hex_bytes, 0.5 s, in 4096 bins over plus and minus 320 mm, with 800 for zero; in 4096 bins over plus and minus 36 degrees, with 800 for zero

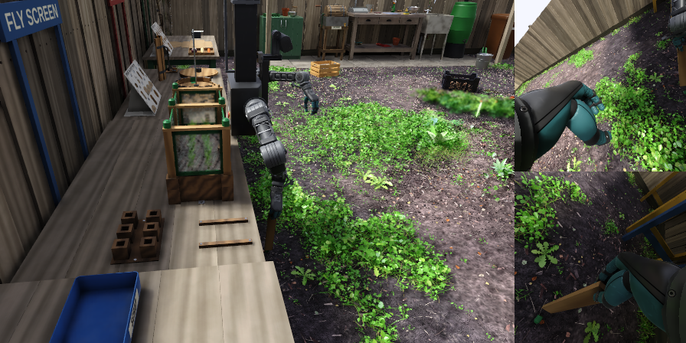R 105 1117 1601, -25 94 24, 9 27 -96, 5, tips 14 37 124, 23 57 125, 6 58 125, -10 43 56. L 350 752 2233, 1 100 0, -60 1 80, 44, tips 15 -17 124, 24 -76 125, 6 -77 126, -10 -40 66. Base. Camera 1481, 1 47 88, 100 -2 0

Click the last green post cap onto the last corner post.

7DF810770800800800FFF8008008008008008008008008008008008008008008008008008008A2800800800800800800800800800800800800800800800
